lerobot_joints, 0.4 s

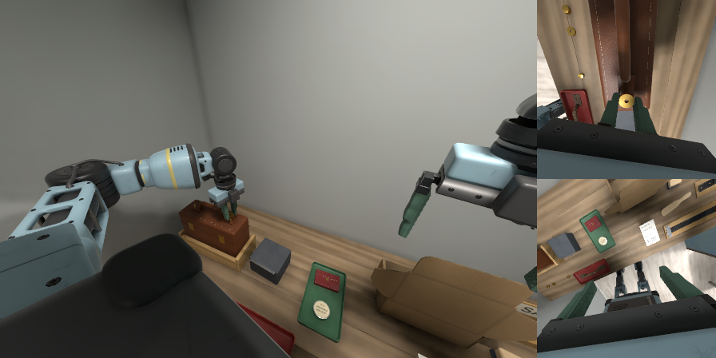R joints 125 20 -81 98 -63 103 -96, 361 -44 469, 0 0 -100, 0 -100 0, 110. L joints 89 79 -83 104 88 -88 113, 394 469 219, 0 0 -100, 100 -4 0, 25. Torso joints 509. Base. Camera 95 56 658, 67 53 -51, 62 -78 0
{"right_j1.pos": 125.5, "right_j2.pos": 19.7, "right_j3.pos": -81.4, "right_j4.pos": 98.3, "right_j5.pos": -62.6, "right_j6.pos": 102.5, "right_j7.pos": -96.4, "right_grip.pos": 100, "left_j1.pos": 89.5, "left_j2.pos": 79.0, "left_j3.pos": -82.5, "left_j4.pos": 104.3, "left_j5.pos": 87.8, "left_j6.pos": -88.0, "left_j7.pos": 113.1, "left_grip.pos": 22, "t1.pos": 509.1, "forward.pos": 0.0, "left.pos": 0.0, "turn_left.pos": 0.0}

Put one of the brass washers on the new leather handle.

{"right_j1.pos": 125.5, "right_j2.pos": 19.7, "right_j3.pos": -81.4, "right_j4.pos": 98.3, "right_j5.pos": -62.6, "right_j6.pos": 102.5, "right_j7.pos": -96.4, "right_grip.pos": 100, "left_j1.pos": 89.1, "left_j2.pos": 79.1, "left_j3.pos": -82.6, "left_j4.pos": 104.3, "left_j5.pos": 87.7, "left_j6.pos": -87.6, "left_j7.pos": 113.1, "left_grip.pos": 0, "t1.pos": 509.1, "forward.pos": 0.0, "left.pos": -0.1, "turn_left.pos": 0.0}
